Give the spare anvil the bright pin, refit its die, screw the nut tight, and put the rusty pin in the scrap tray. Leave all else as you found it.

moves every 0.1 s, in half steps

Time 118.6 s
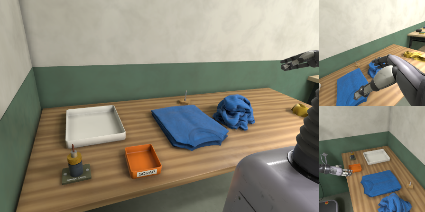C525 R602533412424550541549504587081t513490603i518589604m503590605r489590602e653567333

R498500500
R498494500
R498480500e500482500
R496462500e500464500
R496446500e500448500
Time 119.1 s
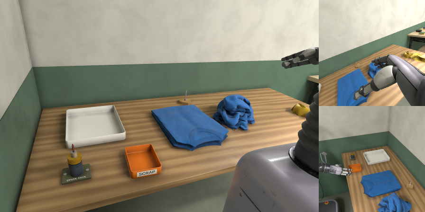C525 R602530413424550541549504587081t513490603i518589604m503590605r489590602e653564333

R496438498e500442502
R498438500e500444502
R498446500e500448500
R498458500e500456494
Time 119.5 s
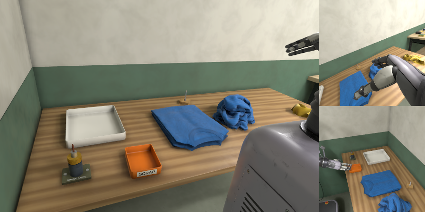C525 R602519412424550540549504587081t513490603i518589604m503590605r489590602e653553333

hold
hold
hold
hold
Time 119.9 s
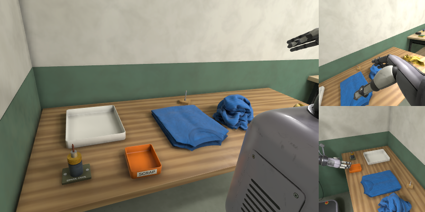C525 R602516412424550541549504587081t513490603i518589604m503590605r489590602e653550332

hold
hold
B501499502
B503498508
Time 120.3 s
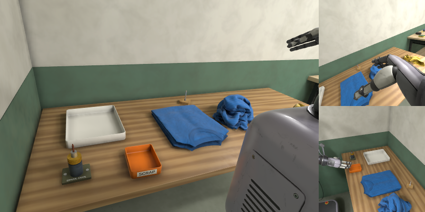C525 R601516413424550540549504587081t513490603i518589604m503590605r489590602e653550333

B506495518
B510492529
B514489539
B517486548
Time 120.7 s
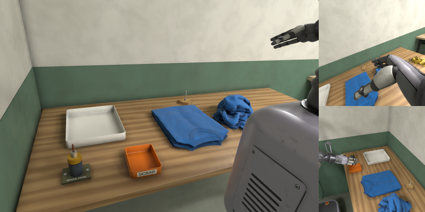C525 R591516422420550533540504592081t513490603i518589604m503590605r489590602e650550345

R496500504 B520484556
B523483563
B525481569
B527480574
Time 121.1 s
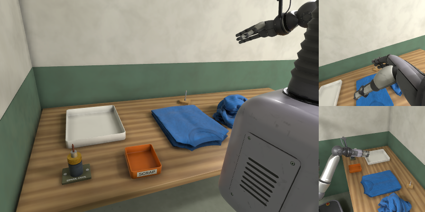C525 R567516439415550516521504598081t513490603i518589604m503590605r489590602e641550374

B528479577
B529479579
B529479581
B529479580
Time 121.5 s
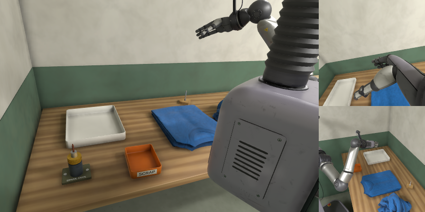C525 R534516453414550496497504600081t513490603i518589604m503590605r489590602e622550407

B529479578
B527480574
B525481570
B523483564
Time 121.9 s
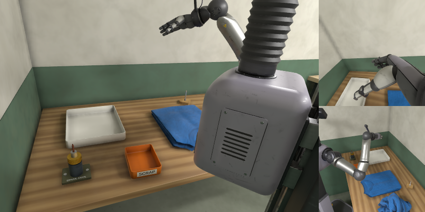C525 R502516459417550477476504597081t513490603i518589604m503590605r489590602e597550434

B521485556
B517487548
B514489540
B510491531
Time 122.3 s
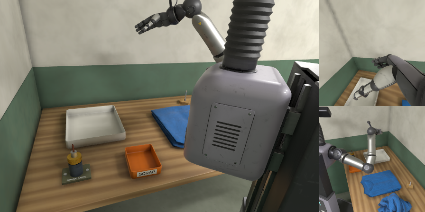C525 R481516459421551466463504593081t513490603i518589604m503590605r489590602e577550448

B507494520
B503497509
hold
hold
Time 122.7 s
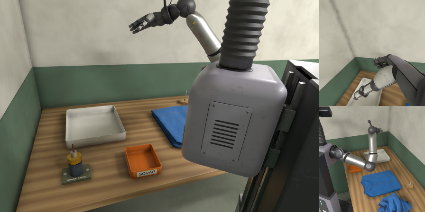C525 R477516458422550464460504592081t513490603i518589604m503590605r489590602e572550451

hold
hold
hold
hold
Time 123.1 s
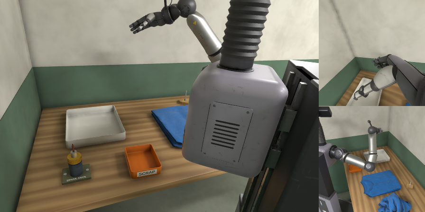C525 R478516458422550464460504592081t513490603i518589604m503590605r489590602e572550451

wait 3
Ri501500500r500489501
Rm501500500r500467495
Ri502500500m502500500r501449473
Rr502457459
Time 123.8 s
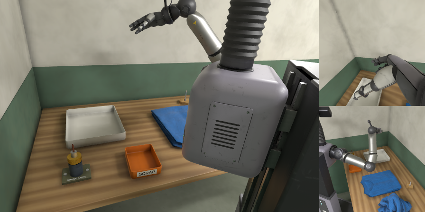C525 R478516458422550464460504592081t513490603i519589604m504590605r490555595e572550451

Rr502479460
hold
Rr500500492
Rt500501501i500497501m500498500r500500498
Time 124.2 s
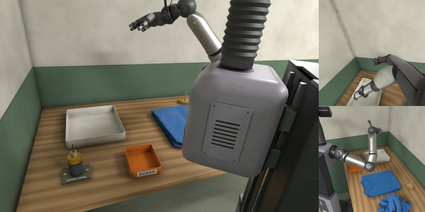C525 R478516458422550464460504592081t513489603i520589604m505590605r492534556e572550451

R495506492500504498500t500510501i500487501m500490500
R487518483501508492500t500513501m500488500
R473540462503520484500t500510501i500497500m500498500
R458562439506530474500t500510503i500499501m500497501r500500499
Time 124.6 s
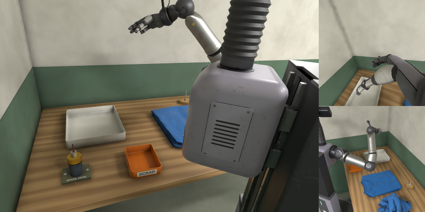C525 R476520456422554468465506594066t513500606i520577606m505580605r492534556e571549451

R447580420506536470500t500496499i500498500m500496500
R444586410506538470500t500496498i500497500m500496500
R444588406506536472500i500499499m500497499
R449588402506534474500t500501499i500500499r500500501
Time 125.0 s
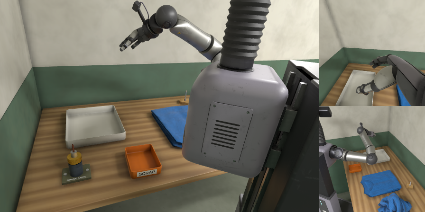C525 R466535442428569487488506599065t513499605i520576606m505577605r492534555e562535455

R453590396504530476500t500503500
R457590393503526480500t500511501i500495501m500494500r500500499
R464590387503520484500t500501500i500500501m500500501r500500499
R470590384503514488500t500500499i500501500m500501500r500501500
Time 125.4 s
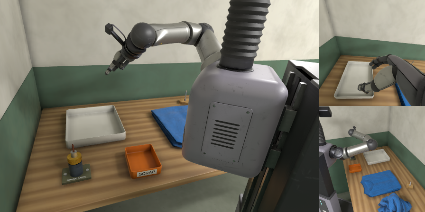C525 R459552424437578501506504600055t513506605i520574606m505573605r492534555e537517452

R480590382503510492500t500497499r500500501e350444431
R486590383502506494500e356446412
R494590383502502498500e365454396
R502592384502498500500e374474387
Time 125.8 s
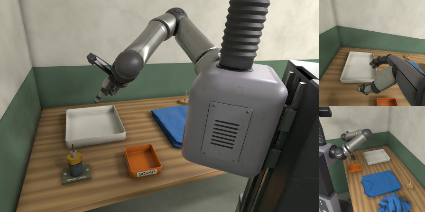C525 R456569403440580505511501599060t513503604i520576605m505576605r492534556e510507437

R508592388502494504500e382502385
R514592393502490504500e394512376
R512576411502490506500e417518394
R510554437e445520422
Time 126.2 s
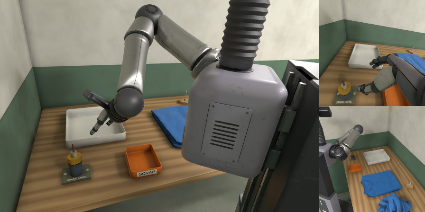C525 R457585384438578504506500600060t513503604i520576605m505576605r492534556e491508416

R507530464500496502500
hold
hold
hold
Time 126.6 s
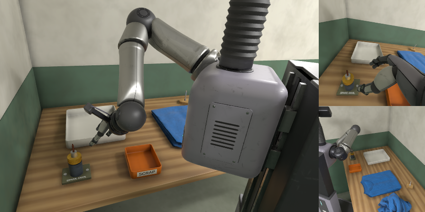C525 R458589380437578503505500600060t513503604i520576605m505576605r492534556e487510411

hold
hold
R500498498
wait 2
R494498498500512496500
R488498497499528490500e493496479
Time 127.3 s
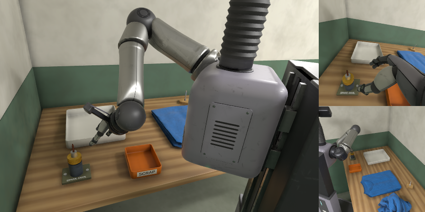C525 R458589380438578504506500600060t513503604i520576605m505576605r492534556e487510411

R476498498495554482500e488500467
R466500500494576475500e485500461
R458500501488592473500e481512459
R454500503482600473500e479518458
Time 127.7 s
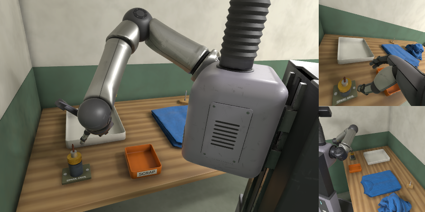C525 R453589381455586524546500589060t513503604i520576605m505576605r492534556e484511404

R452500505478604474500e478534472
R451500507474604476500e480538477
R451500507469604482500e481548491
R453500509467602490500
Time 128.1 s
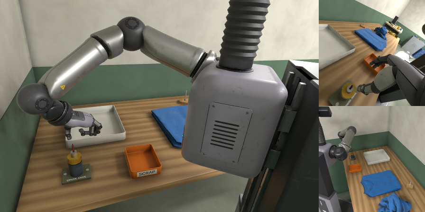C525 R445589382487595528591500542060t513503604i520576605m505576605r492534556e480517400

R455500511466600494500
R459500513468594498500
R469500510476574502500
R479500507484552503500
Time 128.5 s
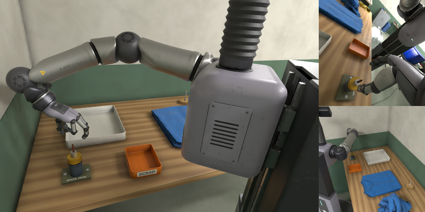C525 R438590384502599512599500485060t513503604i520576605m505576605r492534556e479527404

R490498501492528503500
R496498500496512502500
hold
hold
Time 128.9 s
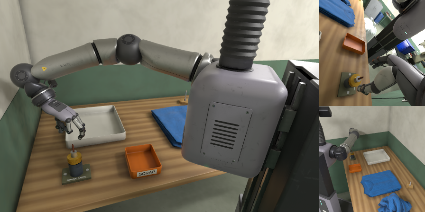C525 R436590384502600508596500473060t513503604i520576605m505576605r492534556e479528406

R502498498500500500500
hold
R502500498500508500500
R500504498500524500500
R500512498498550502500
R500518498498580504500e522512564
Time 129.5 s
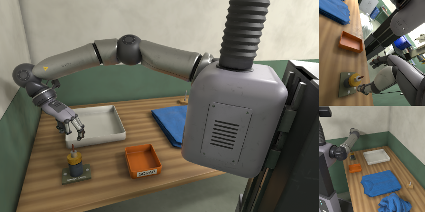C525 R436591384503600507592500460060t513503604i520576605m505576605r492534556e480529408

R502524498496604504500e536522593
R500526500496618504500e551526608
R500526498496624506500
R500526496498628506500
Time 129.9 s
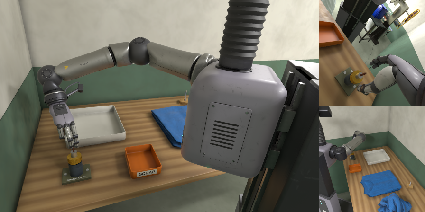C525 R436596384504600503546501411060t513503604i520576605m505576605r492534556e488532425

R500526494498626506500
R500526496498622506500
R500522496498604506500
R500516496500580504500
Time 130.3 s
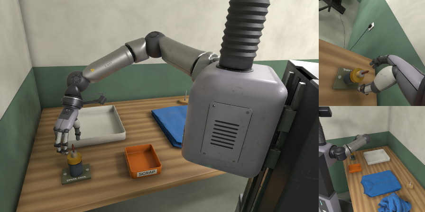C525 R436601383501600500473501404060t513503604i520576605m505576605r492534556e499527437

R500508496500550504500
R500504496500526502500
hold
hold
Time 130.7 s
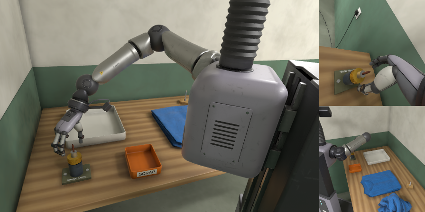C525 R436602383500600500451500413060t513503604i520576605m505576605r492534556e500522437

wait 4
R500500496
hold
hold
hold
R504504496
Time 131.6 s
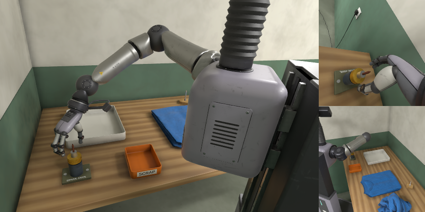C525 R436602383500600500452500412060t513503604i520576605m505576605r492534556e500522437

R506514496
R508526495
R508536495
R508538495
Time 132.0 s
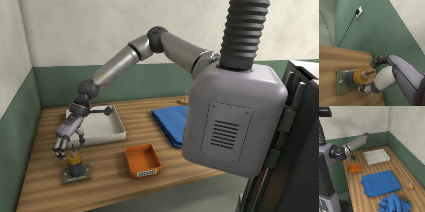C525 R437606382500600500452500412060t513503604i520576605m505576605r492534556e500524437

R506536496
R502524498
R502516498
R500506498
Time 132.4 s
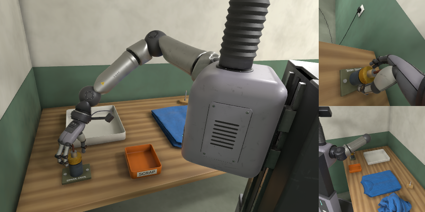C525 R437612382500600500452500412060t513503604i520576605m505576605r492534556e498527437

hold
hold
Rt500505500i500496500m500496500
Rt500513500i500488500m500488500
Rt500513500i500488500m500488500
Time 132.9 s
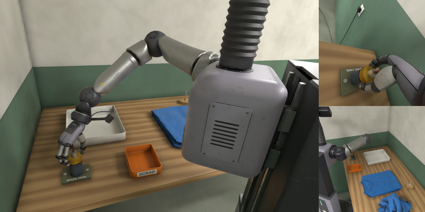C525 R437612382500600500452500412045t513511604i520568605m505568605r492534556e498527437

Rt500512500i500488500m500488500
Rt500503500i500495500m500495500
Rt501512498i499495499m500495498r500500499
Rt502526493i499489497m500489496r500500497
Rt504536487i498483496m500484494
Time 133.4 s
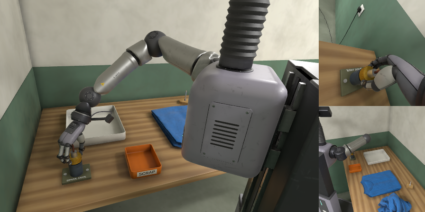C525 R437612382500600500452500412035t513516604i520563605m505563605r492534554e498527437

hold
Rt504536485i498480494m499481493r500500498
Ri498479494r500500498
Rr500500498
hold
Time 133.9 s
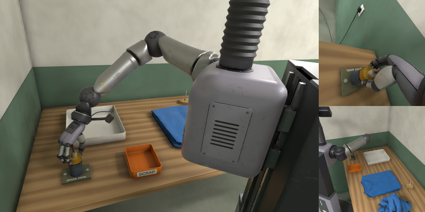C525 R437612382500600500452500412034t513517604i520563605m504563605r492534551e498527437

Rr500500498
R500498496502496500500
R500498496502478500500
R500498498500452500500t503529490i498484496m501485495r500501498
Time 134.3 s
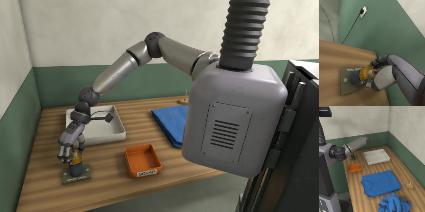C525 R437612382500600500459500409033t513516604i520562605m504562605r492534549e498528437

R500498498500416500500t501527492i498485497m501487496
R500498498500386500500t501526493i498486497
R500498498500368500500t501527492i498485497r500501499
R500498498500362500500t501531490i498483496m501485495
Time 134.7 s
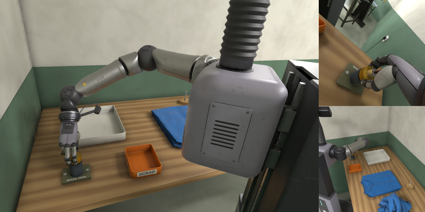C525 R437612382500600500526500404034t514516604i520563605m504562605r492535547e492539432

R500498496500362500500t502534487i498481495m500483494r500501499
R502498496500362500500t502536485i498480494m500482493
R502498496502362500500t502537485
R502498496502360500500
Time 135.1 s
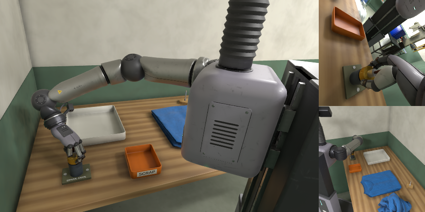C525 R437612382499600499590500456034t514516604i520562605m505562605r492536547e481544415

R502498496502360500500
R502498496502360500500
R502498496502360500500t502536486m500483494
R502498496502360500500
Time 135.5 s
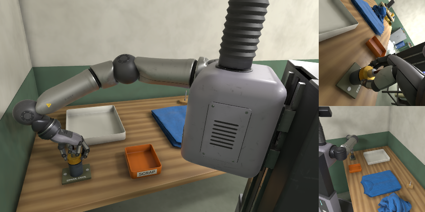C525 R437612382500600499592500540033t514516604i521562605m505562605r492536547e477542403

R502498498502360500500t501535487i497482495m500484495e499450492
R502498498502360500500
R502498498502360502500
R502498498500360502500
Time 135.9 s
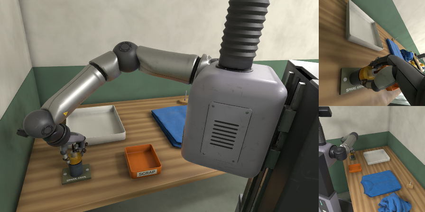C525 R437612382500600500530500596034t514516604i520562605m504562605r492536547e478533403

R502498498500360500500t500534487
R502498498500360500500
R502498498500360500500
R504498498500360500500
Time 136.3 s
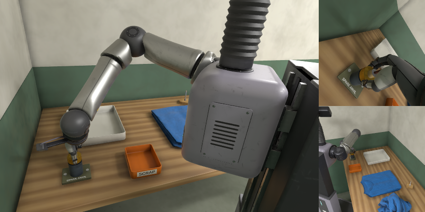C525 R437612382500600500446500584034t512516604i520562605m504562605r492536547e482523410

R504498498500362500500
R502500500500362500500
R502500500500362500500t502533488
R502498500500362500500
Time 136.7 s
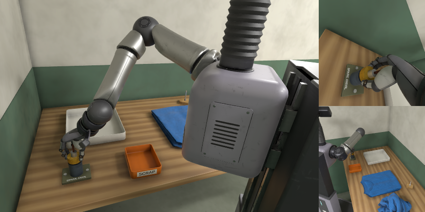C525 R437612382500600500401500514034t512516604i520562605m504562605r492536547e490516422

R502500500500362498500
R500500500500362498500
R500498500500362500500
R500498500500362500500
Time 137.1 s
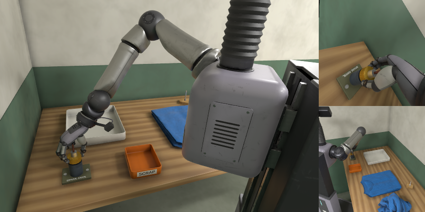C525 R438612382499600500425500434034t512516604i520562605m504562605r492536547e494511425

R500500500500362500500e466516464
R500500500500370498500
R498498498500410498500
R498500498500454498500t502526493i499487497m501487496
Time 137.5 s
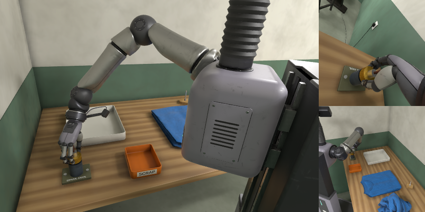C525 R438612382500600500485500401034t512516604i520562605m504562605r492536547e489515419

Rt500509498i500495499m500496499
R500500498t500499500i500501500m500501500
Rt500498500i499502500m500502500
Rt500498500i499503500m500503500
Rt500497500i500504500m500504500
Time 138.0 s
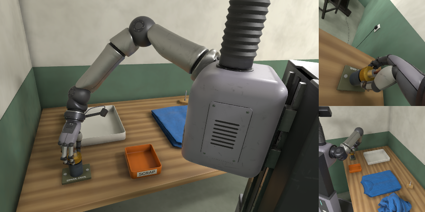C525 R438612382500600500489500401039t512513604i520565605m504565605r492536547e488516418

Rt500490500i500510500m500510500r500499504
R500498498t501492500i500507500m501507500r500498505
Rt501496500r500498506
Rr500499505
